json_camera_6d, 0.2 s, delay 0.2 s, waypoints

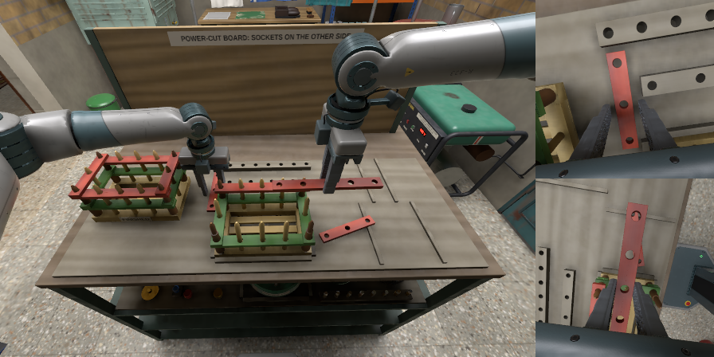R 137 9 530, 1 68 74, 3 74 -68, 28. L -172 41 742, 1 69 73, 100 -1 0, 46. Base. Camera 593, -1 -68 -73
{"right": {"position": [0.137, 0.009, 0.530], "rotation": [1.000, -0.030, 0.008, 0.028, 0.735, -0.677], "gripper": 0.028}, "left": {"position": [-0.172, 0.041, 0.742], "rotation": [-0.007, -0.728, 0.685, 1.000, -0.012, -0.002], "gripper": 0.046}, "base": [0.000, 0.000, 0.000]}

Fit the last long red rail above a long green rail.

{"right": {"position": [0.032, 0.048, 0.492], "rotation": [0.999, -0.036, 0.021, 0.040, 0.729, -0.683], "gripper": 0.017}, "left": {"position": [-0.172, 0.041, 0.742], "rotation": [-0.015, -0.731, 0.683, 1.000, -0.019, 0.002], "gripper": 0.046}, "base": [0.000, 0.000, -0.001]}
